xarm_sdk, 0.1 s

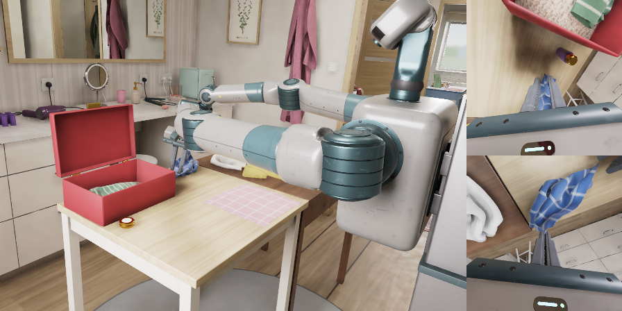R 919 -269 91, 40 0 -92, 46 87 20, 2. L 827 -102 52, 31 -13 -94, 84 50 21, 20. Base. Camera -112 859 534, 55 -78 -30, -80 -59 7
right.set_servo_cartesian([918.7, -268.9, 91.4, 167.8, 20.3, 148.0])
right.set_gripper_position(12)
left.set_servo_cartesian([826.8, -101.6, 52.5, 167.3, 15.3, 117.3])
left.set_gripper_position(134)
base.move(0.0, 0.0, 0.0)

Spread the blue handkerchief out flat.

right.set_servo_cartesian([918.8, -269.2, 91.1, 167.8, 20.3, 147.9])
right.set_gripper_position(0)
left.set_servo_cartesian([832.4, -101.3, 42.4, 168.2, 15.5, 112.1])
left.set_gripper_position(125)
base.move(0.2, 0.0, 0.0)
